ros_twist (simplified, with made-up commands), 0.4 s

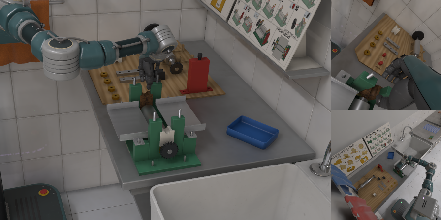R 460 -328 1008, 0 1 -100, 6 100 1, 39, tips 15 20 124, 21 74 125, 4 74 125, -12 75 122, -28 77 109. Base. Camera -23 -1659 1739, 33 79 -51, 93 -36 6

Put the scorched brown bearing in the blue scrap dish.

twist: {linear: {x: -0.002, y: -0.003, z: -0.113}, angular: {x: 0.00, y: 0.00, z: 0.01}}
gripper: {position: 0.040}
thumb: {thumb_x: 0.000, thumb_y: 0.000, thumb_z: 0.000}
index: {index_x: 0.000, index_y: 0.000, index_z: 0.000}
middle: {middle_x: 0.000, middle_y: 0.000, middle_z: 0.000}
ring: {ring_x: 0.000, ring_y: 0.000, ring_z: 0.000}
little: {little_x: 0.000, little_y: 0.000, little_z: 0.000}
cmd_vel: {linear: {x: 0.000, y: 0.000}, angular: {z: 0.000}}
